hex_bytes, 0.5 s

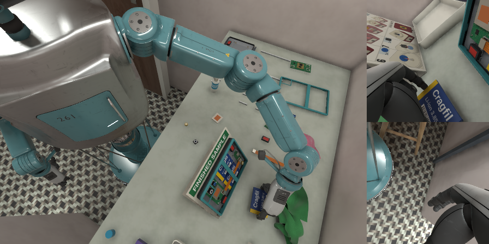R -598 831 163, -46 78 43, 38 61 -70, 96, tips 15 -12 123, 21 106 124, 4 106 125. L 251 655 18, 0 100 0, 33 0 94, 55, tips 15 0 125, 15 -95 125, 6 -44 68. Base. Camera 1544, -2 90 44, 100 2 0

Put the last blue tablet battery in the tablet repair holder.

80080080080080080000080080080080080080080080080081DB696BB8067F83C0965800800800800800800800800800800800800
